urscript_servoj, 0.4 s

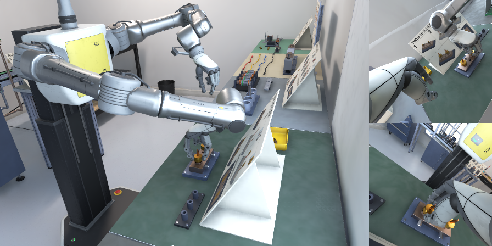R joints 79 27 -90 45 -63 103 31, 618 -104 63, 0 0 -100, -100 -1 0, 21, tips 16 32 134, 26 70 136, 6 69 135, -11 46 60. L joints 82 69 -73 118 -112 61 -126, 566 154 212, 0 0 -100, -94 34 0, 11, tips 15 -32 134, 16 -70 136, 7 -47 80, -11 -43 71. Torso joints 708. Base. Camera 926 -837 589, -39 81 -44, 91 40 -7
servoj([1.3799, 0.4662, -1.5723, 0.7940, -1.1011, 1.7944, 0.5449]) # right
rq_move(203) # right
set_thumb([0.016, 0.032, 0.134]) # right
set_index([0.026, 0.070, 0.136]) # right
set_middle([0.006, 0.069, 0.135]) # right
set_ring([-0.011, 0.046, 0.060]) # right
servoj([1.4293, 1.2107, -1.2809, 2.0532, -1.9552, 1.0676, -2.1970]) # left
rq_move(229) # left
set_thumb([0.015, -0.032, 0.134]) # left
set_index([0.016, -0.070, 0.136]) # left
set_middle([0.007, -0.047, 0.080]) # left
set_ring([-0.011, -0.043, 0.071]) # left
set_torso([0.708])
set_base([0.000, 0.000, 0.0000])

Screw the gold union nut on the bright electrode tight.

servoj([1.2296, 0.7113, -1.4133, 1.0877, -0.9511, 1.3305, 1.3699]) # right
rq_move(240) # right
set_thumb([0.018, 0.053, 0.127]) # right
set_index([0.024, 0.058, 0.132]) # right
set_middle([0.006, 0.059, 0.131]) # right
set_thumb([0.015, -0.031, 0.134]) # left
set_base([0.000, 0.000, 0.0002])
